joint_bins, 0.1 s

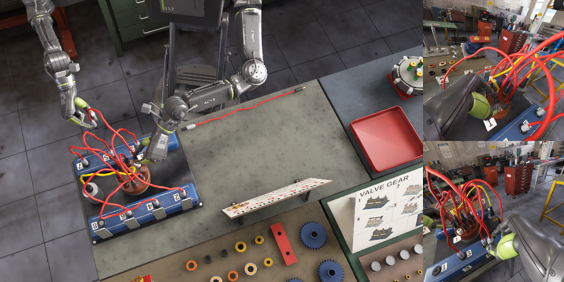R joints 75 68 -74 104 73 -38 72, 570 -239 196, 20 68 -71, 96 -27 1, 4, tips 15 33 124, 15 60 127, 7 45 63, -11 43 56, -22 42 51. L joints 74 14 -69 73 43 -50 92, 668 -64 177, 17 -70 -70, -97 -25 1, 3, tips 15 -33 124, 16 -58 125, 7 -45 62, -10 -43 56, -22 -41 51. Torso joints 442. Base. Camera 1118 252 1458, -39 -6 -92, -14 99 0

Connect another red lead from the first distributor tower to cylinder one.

128 128 128 128 129 128 127 0 128 128 128 128 128 128 128 128 128 128 128 128 128 128 128 128 128 128 128 128 128 128 0 128 128 128 128 128 128 128 128 128 128 128 128 128 128 128 128 128 128 128
